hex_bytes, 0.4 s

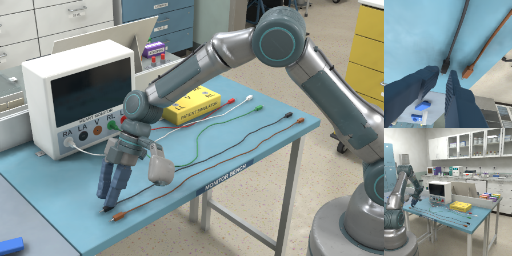R -183 772 950, -32 85 -41, 69 -9 -72, 17. Base. Camera 805, 1 50 86, 100 -3 0

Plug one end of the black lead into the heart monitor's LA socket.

8547F68928088037FCD01800800800
